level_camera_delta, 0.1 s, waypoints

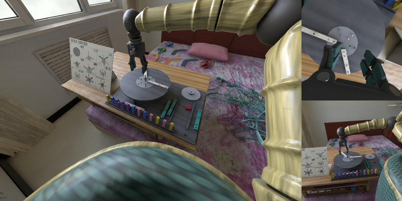R -74 342 555, 1 100 3, -92 0 39, 66. Camera 524, 0 76 65, 100 0 0

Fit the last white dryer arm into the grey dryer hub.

R473502453503541501518
